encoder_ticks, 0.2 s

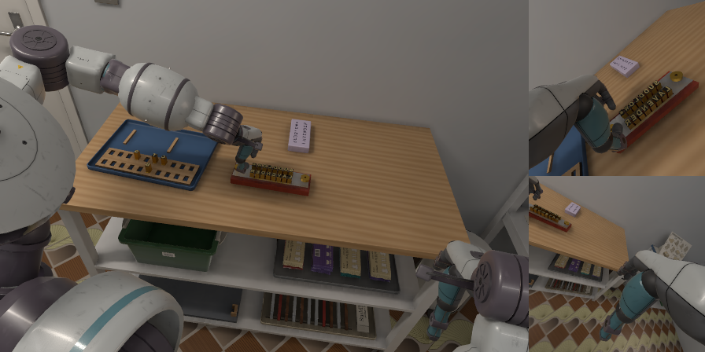R joints 14 64 63 123 80 -100 10, 469 -595 238, 0 0 -100, 100 0 0, 119, tips 21 -13 152, 30 130 154, 6 130 155. L joints 138 24 -109 104 57 -71 94, 789 -45 68, 4 -1 -100, -100 -7 -4, 20, tips 24 -30 133, 25 -86 135, 9 -55 93. Torso joints 309. Base. Camera 20 -418 831, 67 27 -69, 43 -90 6
2210,2781,2766,3449,2961,913,2160,119,21,-13,152,30,130,154,6,130,155,3615,2322,803,3237,2700,1236,3117,20,24,-30,133,25,-86,135,9,-55,93,309,0,0,2048

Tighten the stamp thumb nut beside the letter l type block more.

2209,2779,2766,3450,2960,914,2160,119,21,-13,152,30,130,154,6,130,155,3607,2248,813,3175,2723,1163,3199,20,24,-30,133,25,-87,135,9,-55,93,311,0,0,2048
